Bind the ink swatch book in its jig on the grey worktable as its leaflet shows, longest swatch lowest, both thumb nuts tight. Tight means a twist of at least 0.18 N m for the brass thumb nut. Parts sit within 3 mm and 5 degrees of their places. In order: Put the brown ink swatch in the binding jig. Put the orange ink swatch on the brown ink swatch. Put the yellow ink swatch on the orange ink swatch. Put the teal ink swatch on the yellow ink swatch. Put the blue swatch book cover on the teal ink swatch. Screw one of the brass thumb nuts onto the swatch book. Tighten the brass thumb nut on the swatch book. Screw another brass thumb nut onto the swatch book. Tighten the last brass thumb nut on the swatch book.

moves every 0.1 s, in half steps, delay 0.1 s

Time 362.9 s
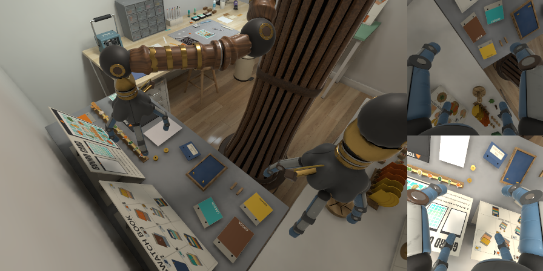C551 R449641365500600500525500403161t500407679i588500679m500588679r412500679e544569407 L574621302499600500416500555196t500610679i610500679m500390679r390500679e670567340

R561510440500580500500t500508500i489500500m500489500r511500500e534466470 L539456477e534448468
R560510442500580500500t500508500i491500500m500491500r509500500e530466472 L529466484e524458473
R559510444500578500500t500508500i496500500m500496500r504500500e526466474 L520476490
R559508444500576500500t500509500i497500500m500497500r503500500e523464475 L511486495
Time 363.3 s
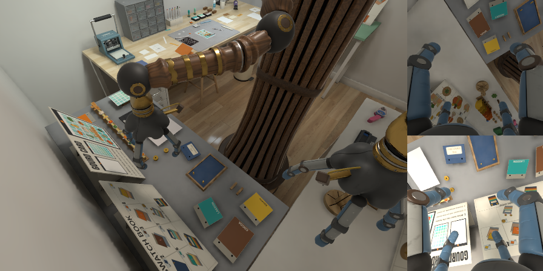C551 R462644351500600500463500407140t500416679i576500679m500576679r424500679e554562400 L582613296500600500416500555196t500610679i610500679m500390679r390500679e678559335

R560508445500576500500t500498500e521456471
R559508444500578500500t500507500i483500499m500483499r517500499e517458473
R559508444498576499500t500501500i499500500m500499500r501500500e513466479 L499498504
R554508450498570499500t500505500e506474485
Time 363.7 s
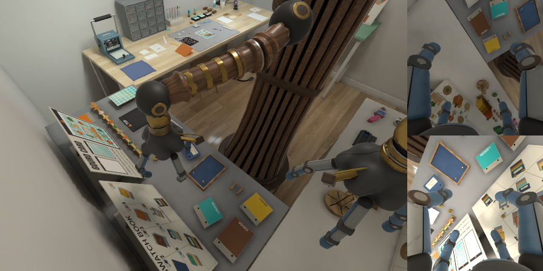C551 R477647336500600500413500450123t500424679i567500679m500567679r433500679e561552394 L583612296500600500416500555196t500610679i610500679m500390679r390500679e679558335

R541504461499556502500t500502500e501480488
R528504476500538500500
R514500491498518499500
hold
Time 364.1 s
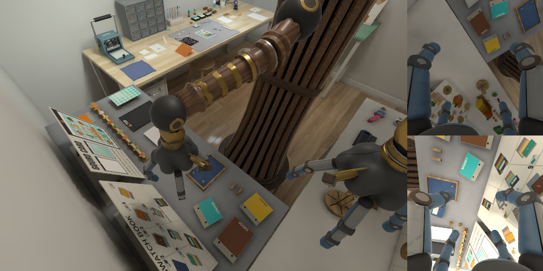C551 R484648329500600501402500479129t500425679i574500679m500574679r426500679e563549392 L583612296500600500416500555196t500610679i610500679m500390679r390500679e679558335

hold
hold
R500498503500500500500
hold
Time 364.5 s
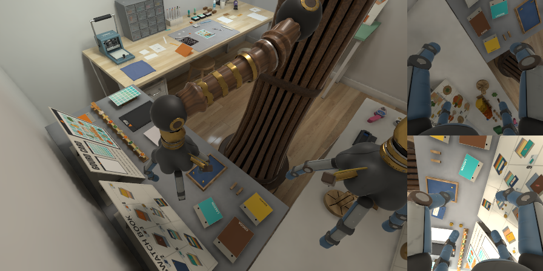C551 R484648329500600500402500479129t500426679i574500679m500574679r426500679e563549392 L583612296500600500416500555196t500610679i610500679m500390679r390500679e679558335

L499496504
L500496507
hold
L499498504
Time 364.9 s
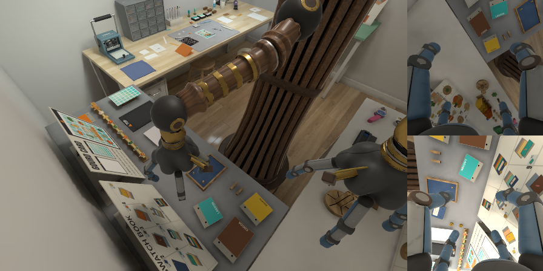C551 R484648329500600500402500479129t500426679i574500679m500574679r426500679e563549392 L583611296500600500416500555196t500610679i610500679m500390679r390500679e679558335

hold
hold
B500498503
B500493513
B501485526
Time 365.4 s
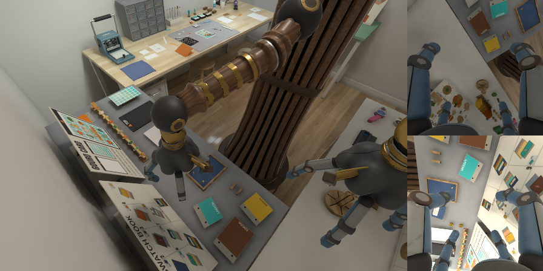C551 R485648328500600500402500479129t500426679i574500679m500574679r426500679e563549392 L584611296500600500416500554196t500610679i610500679m500390679r390500679e679558335

R498498506 B502477538
B503470549
B503465559
B504461567
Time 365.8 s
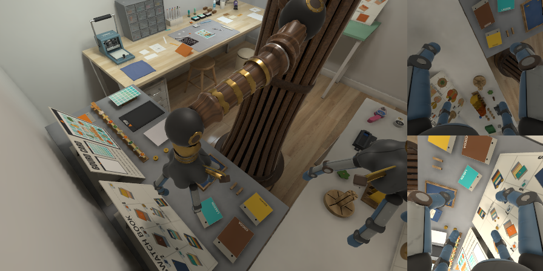C551 R495648318500600500406500466129t500426679i574500679m500574679r426500679e564549391 L598611299500600500410500543196t500610679i610500679m500390679r390500679e685558348

B505458571
B505457573
B505458572
B505460569
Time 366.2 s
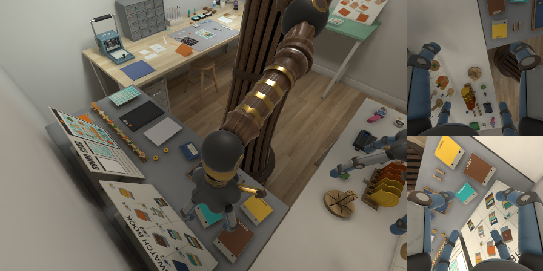C551 R515648303500600500416500446129t500426679i574500679m500574679r426500679e566549390 L619611307500600500402500522196t500610679i610500679m500390679r390500679e694558374

B504464563
B503468555
B502474545
B501481533
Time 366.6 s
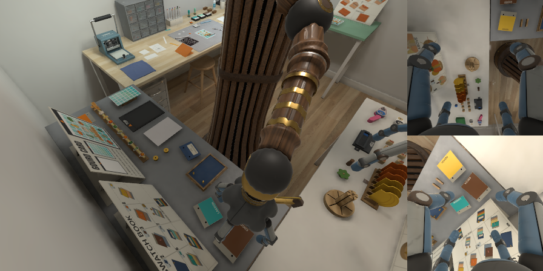C551 R534648294500600500427500432129t500426679i574500679m500574679r426500679e568549389 L635611317500600500400500503196t500610679i610500679m500390679r390500679e697558398

B501489519
hold
hold
hold
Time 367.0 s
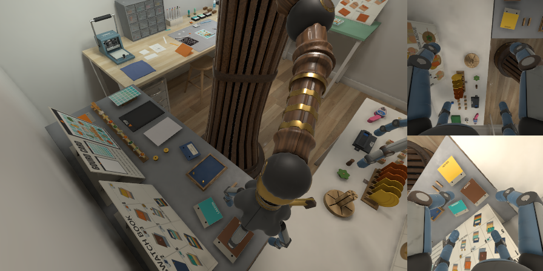C551 R539648292500600500431500428129t500426679i574500679m500574679r426500679e569549389 L639611321500600500400500498196t500610679i610500679m500390679r390500679e697558407

hold
hold
hold
hold
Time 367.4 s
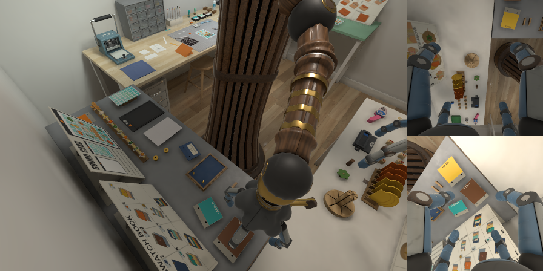C551 R539648292500600500431500428129t500426679i574500679m500574679r426500679e569549389 L640611321500600500400500498196t500610679i610500679m500390679r390500679e697558406

hold
hold
hold
hold
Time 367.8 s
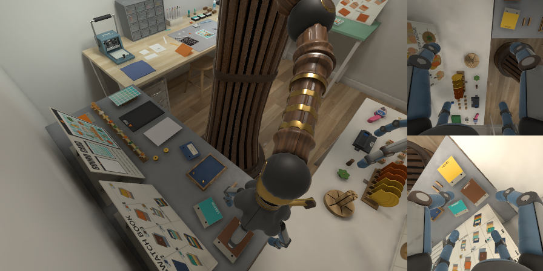C551 R539648292500600500430500428129t500426679i574500679m500574679r426500679e569549389 L639611320500600500400500498196t500610679i610500679m500390679r390500679e697558406

R497506503e491506493 L497504503e496506495
R497516503e491518493 L497516503e496516495
R497526503e491528493 L497526503e498526494
R499536503e491536493 L496536501e498534494
